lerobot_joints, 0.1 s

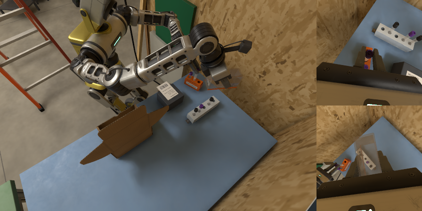R joints 114 23 -76 45 -91 86 1, 647 -190 1232, 53 23 -82, 40 -92 0, 44. L joints 74 33 -70 107 -137 73 52, 558 61 992, 69 -25 -68, -33 -94 0, 19. Torso joints 380. Base. Camera 533 -597 1656, -16 48 -86, 95 30 -1
{"right_j1.pos": 113.9, "right_j2.pos": 23.0, "right_j3.pos": -76.3, "right_j4.pos": 44.6, "right_j5.pos": -90.5, "right_j6.pos": 86.5, "right_j7.pos": 1.0, "right_grip.pos": 40, "left_j1.pos": 73.7, "left_j2.pos": 33.1, "left_j3.pos": -70.0, "left_j4.pos": 107.1, "left_j5.pos": -136.5, "left_j6.pos": 73.5, "left_j7.pos": 51.6, "left_grip.pos": 17, "t1.pos": 379.5, "forward.pos": 0.0, "left.pos": 0.0, "turn_left.pos": 0.0}

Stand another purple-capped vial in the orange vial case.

{"right_j1.pos": 114.0, "right_j2.pos": 22.9, "right_j3.pos": -76.3, "right_j4.pos": 44.5, "right_j5.pos": -90.5, "right_j6.pos": 86.5, "right_j7.pos": 0.9, "right_grip.pos": 31, "left_j1.pos": 72.0, "left_j2.pos": 33.6, "left_j3.pos": -72.4, "left_j4.pos": 106.9, "left_j5.pos": -139.0, "left_j6.pos": 70.9, "left_j7.pos": 53.0, "left_grip.pos": 0, "t1.pos": 379.1, "forward.pos": 0.0, "left.pos": 0.0, "turn_left.pos": 0.0}
